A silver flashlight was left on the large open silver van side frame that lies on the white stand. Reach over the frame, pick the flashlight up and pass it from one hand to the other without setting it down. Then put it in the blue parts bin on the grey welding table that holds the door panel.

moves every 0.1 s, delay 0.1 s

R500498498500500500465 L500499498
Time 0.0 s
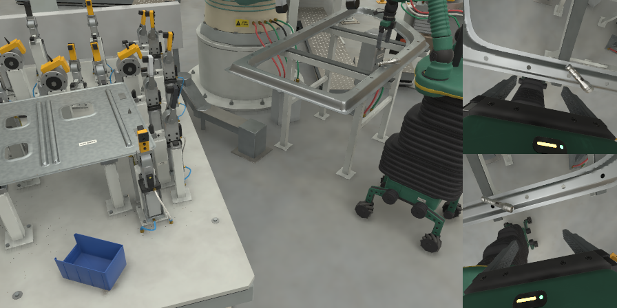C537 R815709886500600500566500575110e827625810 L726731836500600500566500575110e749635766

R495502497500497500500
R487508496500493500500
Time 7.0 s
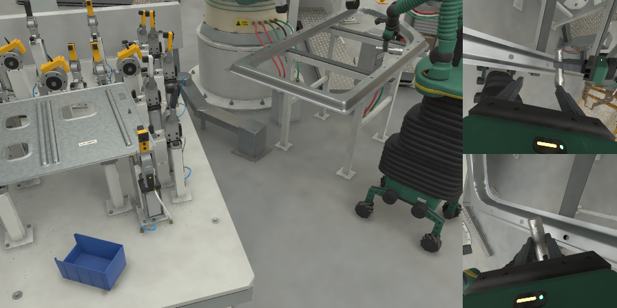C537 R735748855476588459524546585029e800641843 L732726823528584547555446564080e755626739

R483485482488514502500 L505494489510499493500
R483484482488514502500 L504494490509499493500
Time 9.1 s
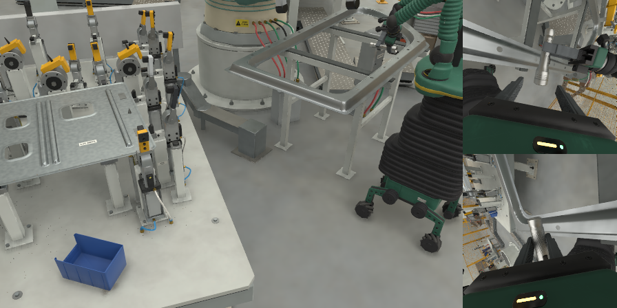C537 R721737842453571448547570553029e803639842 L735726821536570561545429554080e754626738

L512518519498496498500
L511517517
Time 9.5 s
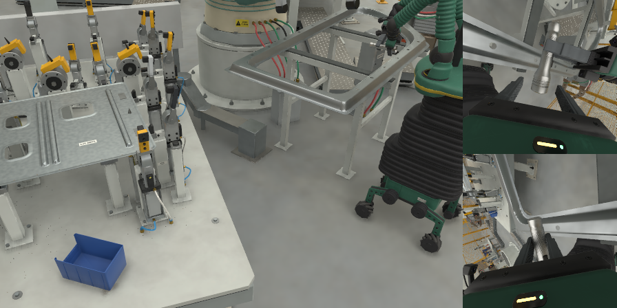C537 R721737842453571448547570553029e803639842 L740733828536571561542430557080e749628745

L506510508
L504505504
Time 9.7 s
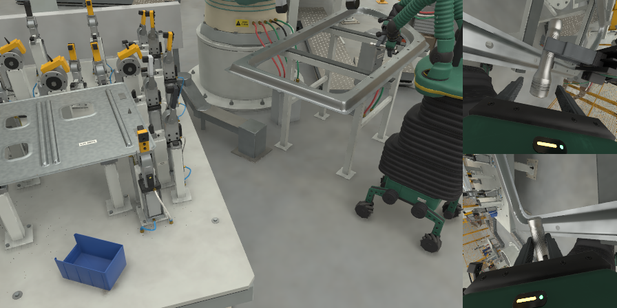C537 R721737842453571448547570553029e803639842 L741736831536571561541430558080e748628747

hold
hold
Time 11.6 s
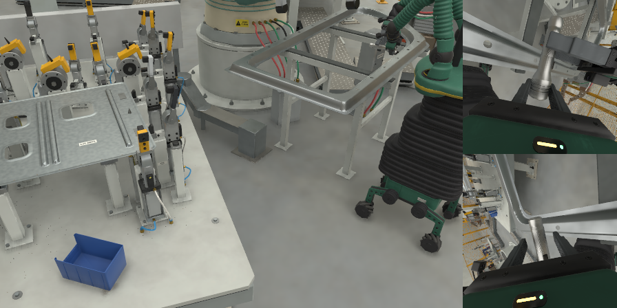C537 R721737842453571447547570553065e803639842 L741737831536571561541429558041e747629748

hold
R504494502
R509487507
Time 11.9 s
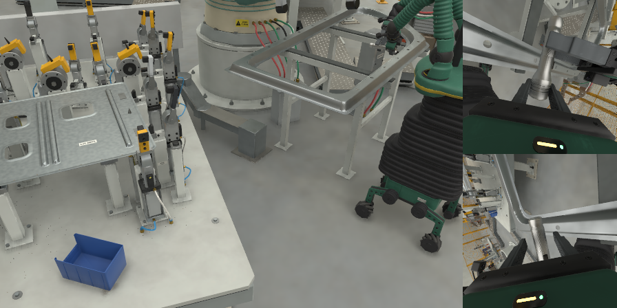C537 R721737842453571447547570553065e803639842 L741737831536571561541429558041e747629748

R514479513
R519472518
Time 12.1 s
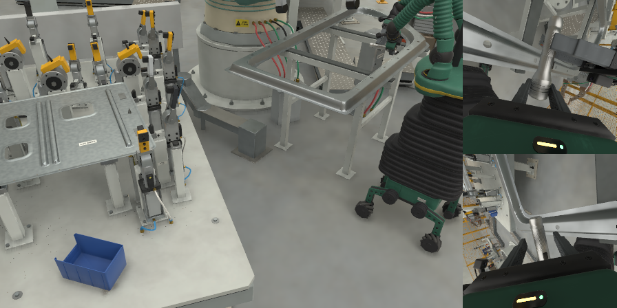C537 R723735844453571447547570553065e804638841 L741737831536571561541429558041e747629748

R521469520
R521470520
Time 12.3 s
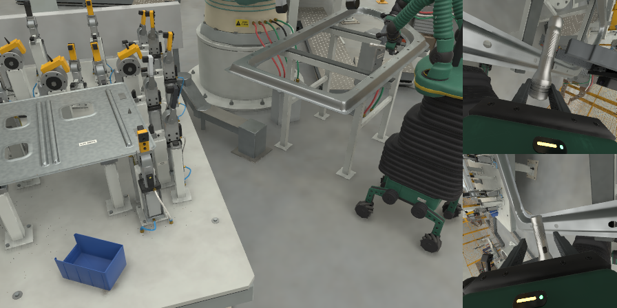C537 R728728849453571448547570553065e808636839 L741737831536571561541429558041e747629748

R517474517
R513480512
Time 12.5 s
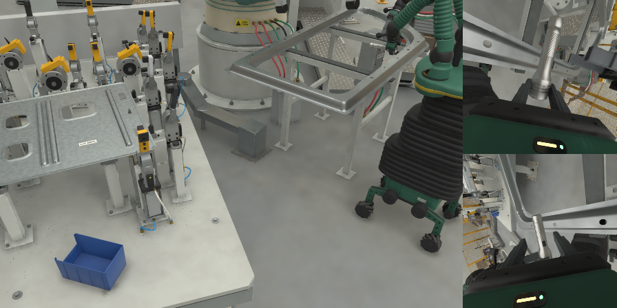C537 R732722853453571448547570553065e810635838 L741737831536571561541429558041e747629748

R508488507
R503494502
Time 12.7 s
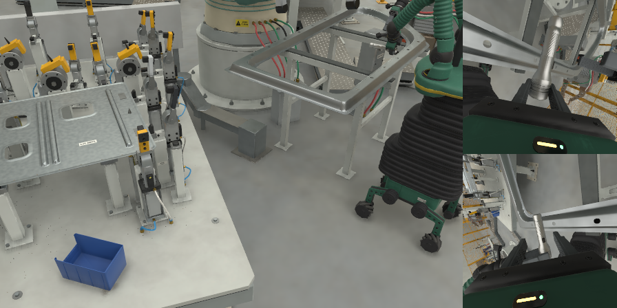C537 R734718856453571448547570553065e811634838 L741737831536571561541429558041e747629748

hold
hold
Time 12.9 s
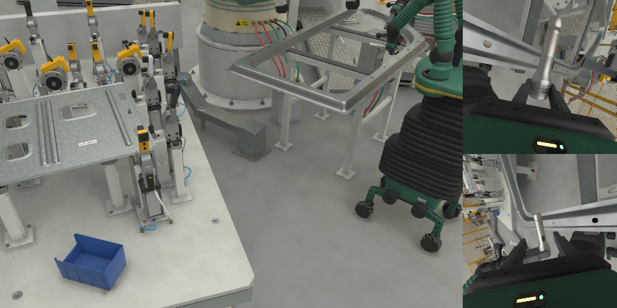C537 R734718856453571447547570553065e811635838 L741737831536571561541429558041e747629748

hold
hold
B499503500
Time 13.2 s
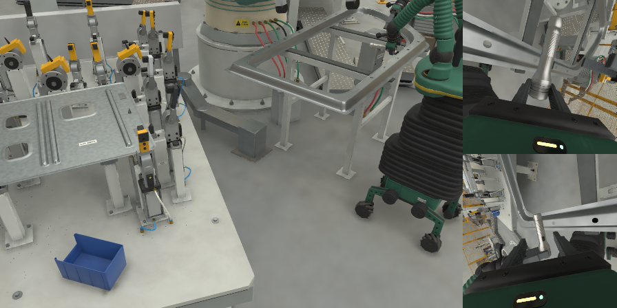C537 R734718856453571447547570553065e811635838 L741737831536571561541429558041e747629748

B499507500
R500498497 B498511500
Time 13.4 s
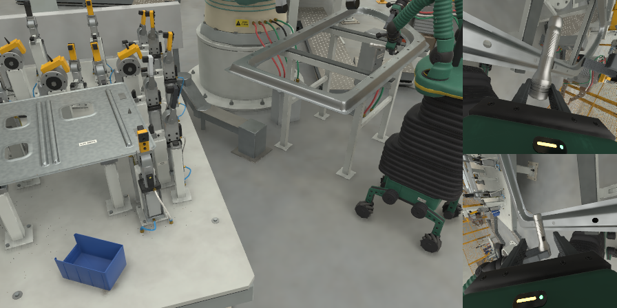C537 R734718856453571447547571553065e810635837 L741737831536571561541430558041e747629747

B497514500
B497518499
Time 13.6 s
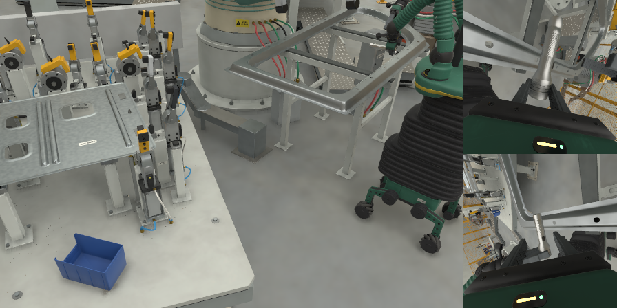C537 R733718854453571447547571553065e809635834 L740737829536571561541430558041e745629744

B497521499
B495524500
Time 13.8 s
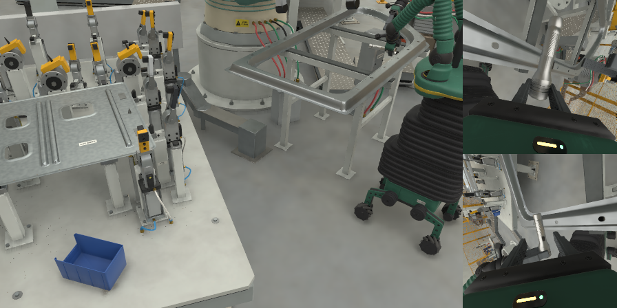C537 R731718850453571447547571553065e806634830 L738737825536571561541430558041e742629740

B494528500
B494531499
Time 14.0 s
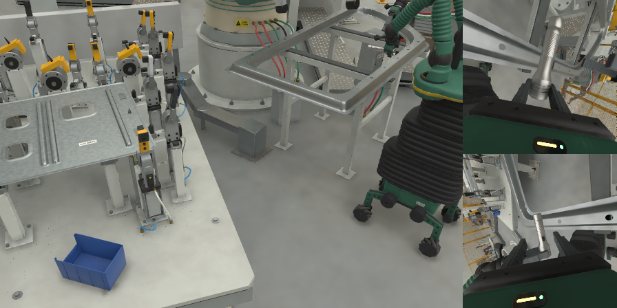C537 R727718845453571447547571553065e803634824 L734737820536571561541430558041e739629735

B494534499
B494537499
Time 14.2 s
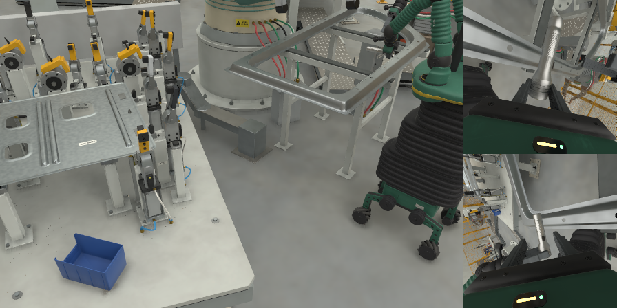C537 R724718839453571447547571553065e799634818 L731737813536571561542430558041e735629728

B493540499
B492543499
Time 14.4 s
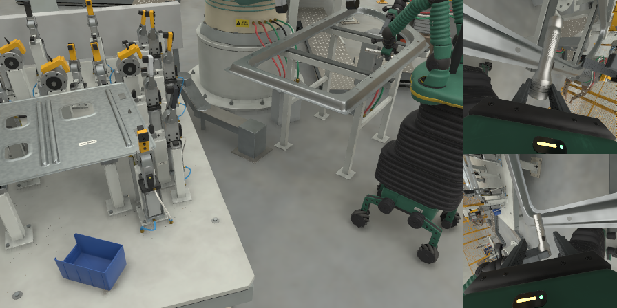C537 R720718831453571447547571553065e795634810 L726737806536571561542430557041e731629721

B491546499
B491549499
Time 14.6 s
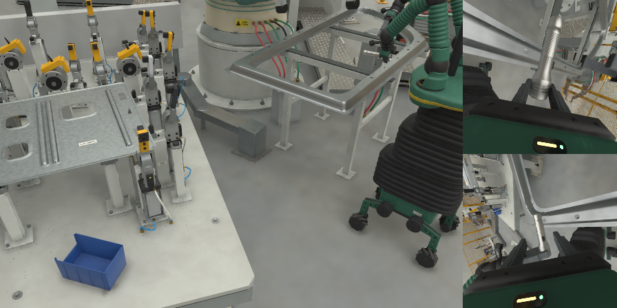C537 R714718823453571447547571553065e789634801 L721737797536571561542430557041e725629712

B491552499
B490554499
